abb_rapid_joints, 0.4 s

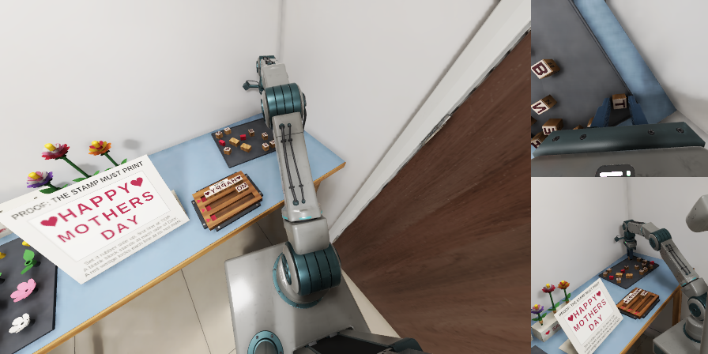R joints 4 50 -9 52 7 74 -85, 733 -94 34, 6 -1 -100, 96 -27 6, 32. Torso joints 326. Camera -4 129 531, 59 -18 -79, -28 -96 0
MoveAbsJ [3.8,50.0,-9.3,52.4,7.3,74.4,-85.4], vmax, fine, tool0;
g_MoveTo 31.8;
Set_torso [326.1];

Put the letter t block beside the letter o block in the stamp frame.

MoveAbsJ [3.8,50.1,-9.3,52.7,7.3,73.9,-85.2], vmax, fine, tool0;
